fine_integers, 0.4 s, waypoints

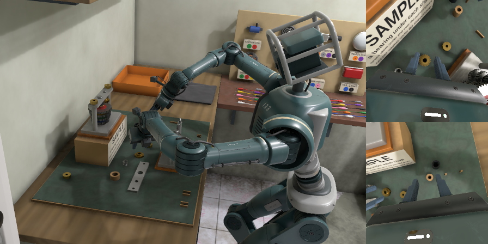R 600 -91 111, 56 7 -83, 13 -99 1, 44. L 573 95 64, 34 -44 -83, -80 -60 0, 38. Base. Camera 134 1255 825, 20 -86 -46, -96 -27 8
60022,-9132,11099,-29670,-1950,-9142,4376,57321,9481,6365,24908,-12436,7590,3756,0,0,0

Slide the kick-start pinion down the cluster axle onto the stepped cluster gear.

66459,-12235,6424,-29647,-1943,-9201,4376,57342,9562,6362,24927,-12417,7608,3756,5,-6,-2
